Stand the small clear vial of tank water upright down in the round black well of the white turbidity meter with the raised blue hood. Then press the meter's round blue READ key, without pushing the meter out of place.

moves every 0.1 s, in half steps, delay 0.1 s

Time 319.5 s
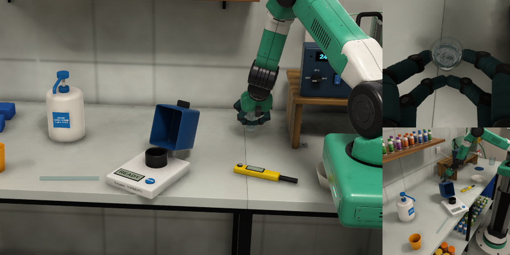C524 R548695702496579561600500506034t518476647i518526647m482506641r482494641e565579633

R483434443500504500500
R470440425500504500500
R458456411500506500500
R451470406500506500500
R447482404500506500500
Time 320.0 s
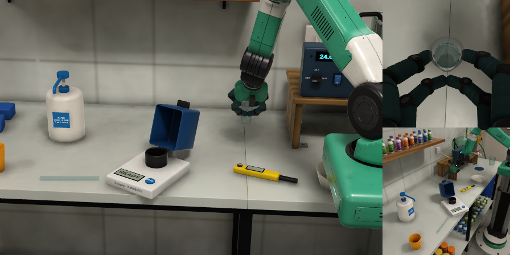C524 R541681685498579562600501502034t518476647i518526647m482506641r482494641e561564620

R445488405499506498500
R443492406499506498500
R441494405500506500500
R441494405500506500500
R439492406500506500500
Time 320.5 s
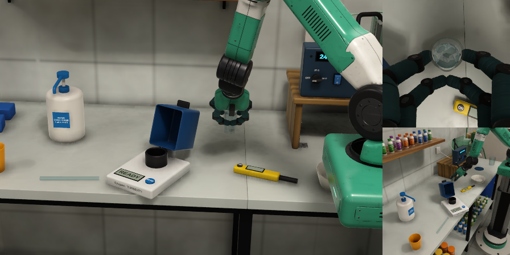C524 R527678660501579562600500497034t518476647i518526647m482506641r482494641e549559605

R436494409498506501500
R431494412
R426492415500506500500
R421492423500508500500
R413494434500510500500
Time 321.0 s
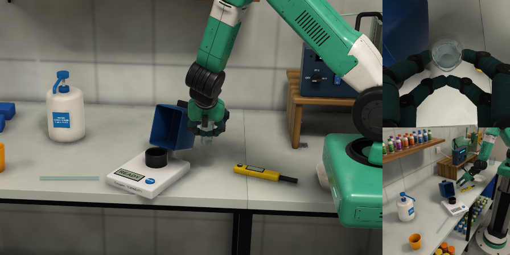C524 R510676638505579562600501492034t518476647i518526647m482506641r482494641e538558587

R405496447500510500500
R397502470500512500500
R396508493497514499500
R410514515498514501500
R428516526500512500500
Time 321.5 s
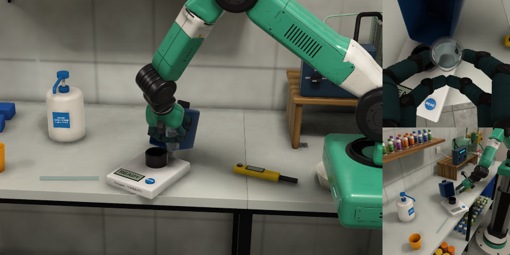C524 R486677629512579560598500481034t518476647i518526647m482506641r482494641e526567578

R448516526500510500500
R466512521501506502500
R482506512501502502500
hold
hold
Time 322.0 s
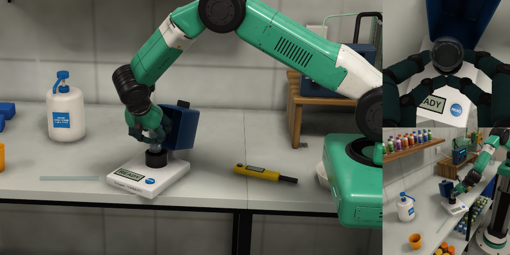C524 R476680634515579559597500475034t518476647i518526647m482506641r482494641e520579580

hold
hold
hold
hold
hold
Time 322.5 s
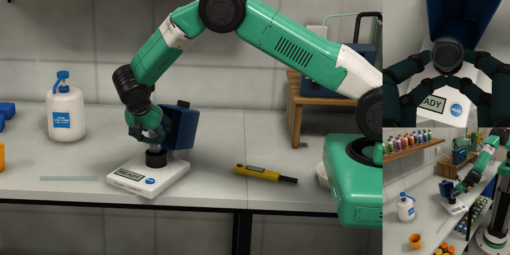C524 R476680634515579559597500476034t518476647i518526647m482506641r482494641e520579580

hold
R501502502
R503504505
R502508508
R502508508
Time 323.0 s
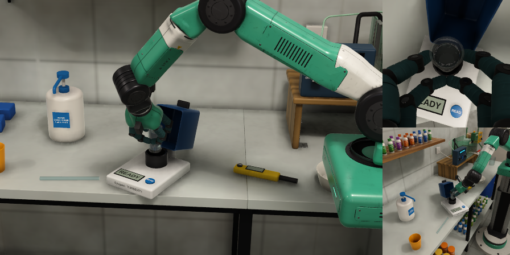C524 R476681635515579560597500476034t518476646i518526647m482506641r482494641e520579581

R500510504
R501510502
R501510502
R501510502
R500512500
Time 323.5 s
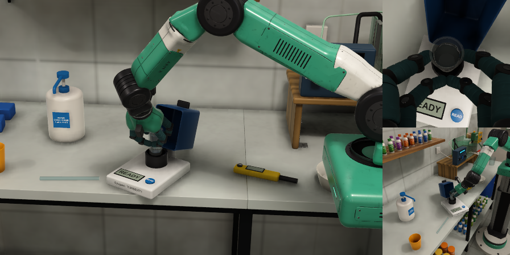C524 R476684636515579559597500476034t518476647i518526647m482506641r482494641e519581582

R500512500502500499500
R500510500
R500510500
R500510500
R500512500
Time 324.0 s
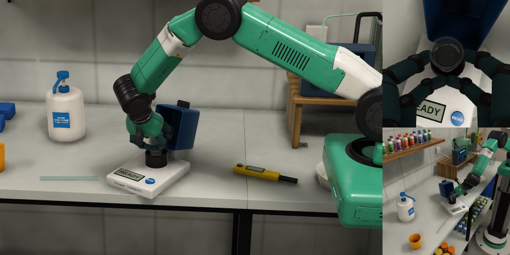C524 R476686636515579560597500476034t518476646i518526647m482506641r482494641e518583582

R500512500
R500512500
R500510500
R500510500
R500512500
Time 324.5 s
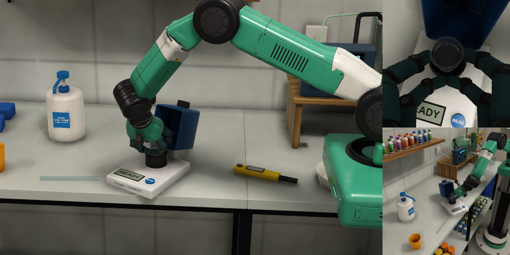C524 R476689636515579560597500475034t518476646i518526647m482506641r482494641e517585582

R500512500
R500508500
R500498500
R500498500
hold
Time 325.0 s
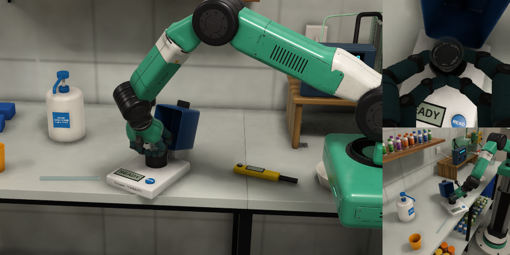C524 R476690636515578560597500476034t518476647i518526647m482506641r482494641e516586582

hold
hold
hold
hold
Rt500511497i500483495m500496498r500504498
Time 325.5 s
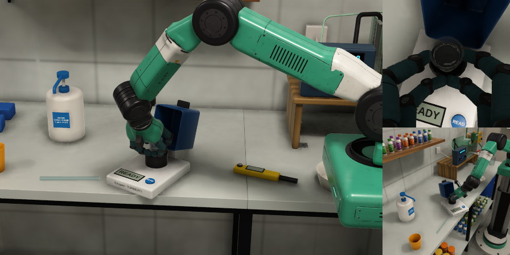C524 R476690636515579560597500476034t518476647i518526647m482506641r482494641e517586582

Rt500501500i500498500m500499500r500501500
Rt500498500i500502500m500502500r500498500
Rt500496499i500504500m500504500r500496500
Rt500492499i500509499m500515502r500485502
Rt500487499i500512499m500523504r500478504
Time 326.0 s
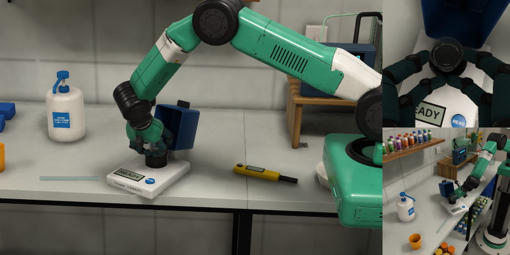C524 R476690636515579560597500476043t518471646i518530647m482510642r482489642e517586582

Rt500493500i500507499m500522504r500478504
Ri500501500m500516503r500484503
hold
Rm500505501r500495501
R498500492
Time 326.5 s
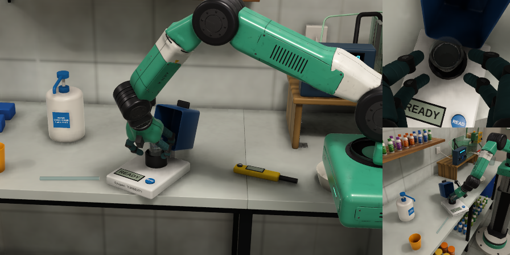C524 R476690636515579560597500476055t518464646i518536646m482533646r482467646e517586582

R495498478t500501500
R490498462501498502500
R484496447503496505500
R479502441503494510500
R472514440503492510500
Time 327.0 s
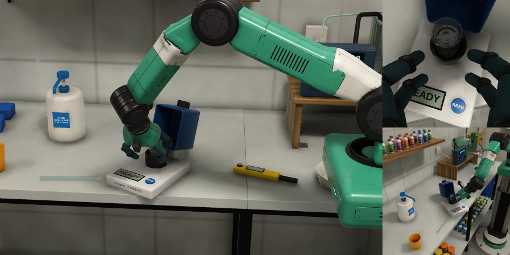C524 R473690626511578562597504478054t518465646i518535647m482535646r482465647e516585576

R472526449503492510500
R477526462504494507500
R485516476503496505500
R491508489
hold
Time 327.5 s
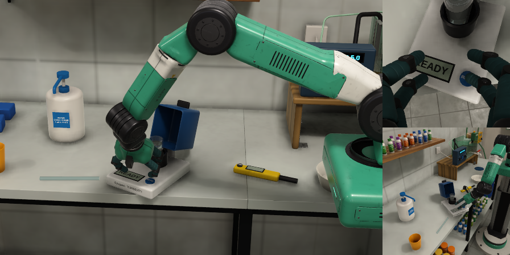C524 R468694617504577564598510483054t518465646i518535647m482535646r482465647e513587570

R500500500
hold
hold
hold
R500502500
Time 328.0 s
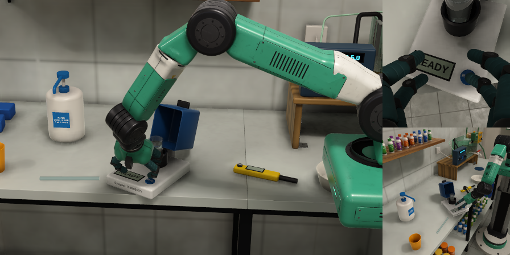C524 R468695617504577564598510483054t518465646i518535647m482535646r482465647e513588569

R501506502
R501510502
R500512500
R500512500
R502512499
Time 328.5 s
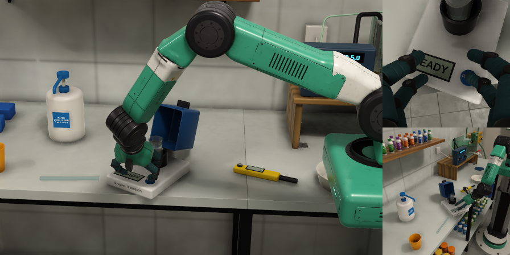C524 R468696617504577564598510483054t518465646i518535647m482535646r482465647e513589570

R502514499
R500500500
hold
Rm500502501
hold
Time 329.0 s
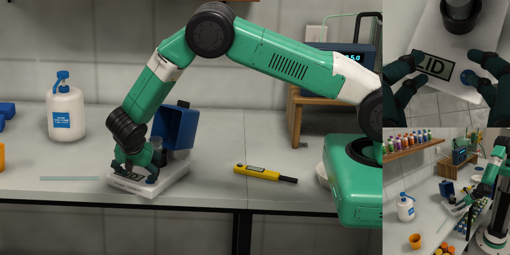C524 R468697617504577564598509483054t518465646i518535647m482535646r482465647e512589570

hold
Rm500502501
R500486500
R500456500
R496428489
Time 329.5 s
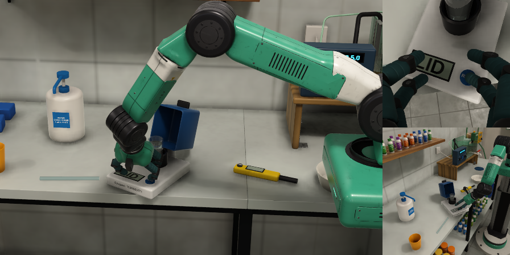C524 R468693617504577564598509483054t518465646i518535647m482536647r482465647e513587570

R491412466m500500499
R486416450
R487430448
R489454460
R494478481
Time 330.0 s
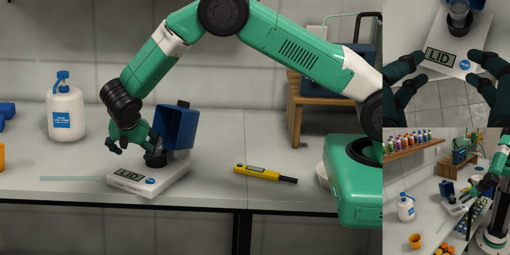C524 R466676608503577564598510483054t518465646i518535647m482536646r482465647e518576564

R497494495
hold
hold
hold
hold
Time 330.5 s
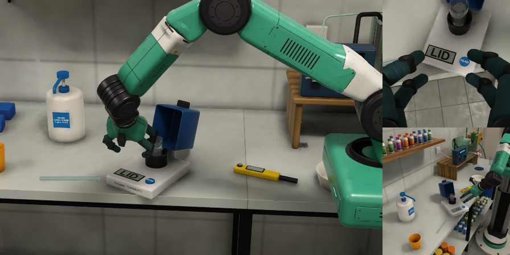C524 R466674607504577564598510483054t518465646i518535647m482536646r482465647e519574562

hold
hold
hold
hold
hold
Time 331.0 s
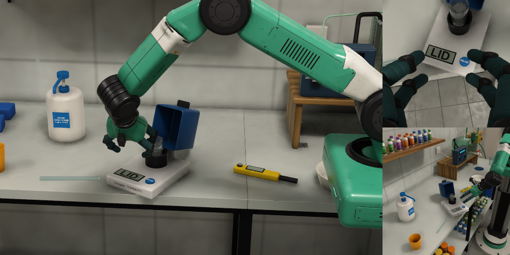C524 R466674607504577564598510483054t518465646i518535647m482536646r482465647e519575562

hold
hold
hold
hold
hold
